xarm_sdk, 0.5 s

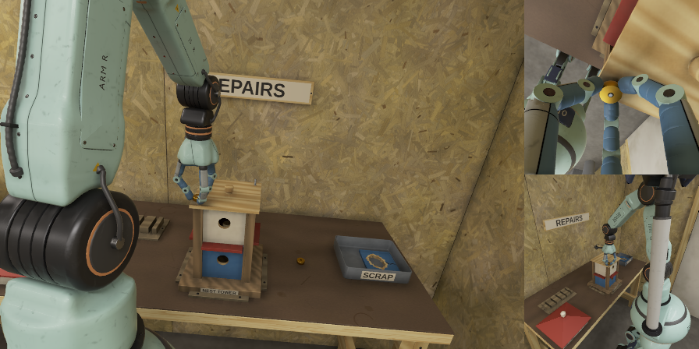R 335 -77 269, 0 0 -100, -4 -100 0, 20, tips 0 -19 146, 15 8 146, -16 9 146. Base. Camera -339 -224 610, 93 -1 -37, 3 -100 9
arm.set_servo_cartesian([335.3, -76.7, 268.9, 179.9, 0.0, -2.2])
arm.set_gripper_position(120)
arm.move_thumb(0.0, -18.7, 145.9)
arm.move_index(14.9, 8.0, 145.6)
arm.move_middle(-16.2, 9.1, 145.6)
base.move(0.0, 0.0, 0.0)

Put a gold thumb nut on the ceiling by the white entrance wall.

arm.set_servo_cartesian([334.2, -77.9, 268.7, 180.1, 0.0, -62.3])
arm.set_gripper_position(33)
arm.move_thumb(-1.0, -7.3, 140.8)
arm.move_index(-0.7, 0.7, 137.0)
arm.move_middle(-2.5, -0.7, 137.5)
